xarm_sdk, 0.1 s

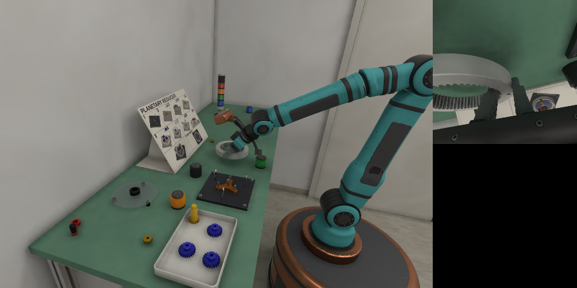R 573 70 49, 62 -2 -78, 5 100 0, 23. Camera 281 969 537, 32 -85 -42, -93 -37 4
arm.set_servo_cartesian([573.1, 70.1, 49.1, 179.7, 38.7, 177.2])
arm.set_gripper_position(178)

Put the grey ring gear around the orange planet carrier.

arm.set_servo_cartesian([571.8, 73.5, 53.1, 180.3, 38.8, 177.8])
arm.set_gripper_position(2)
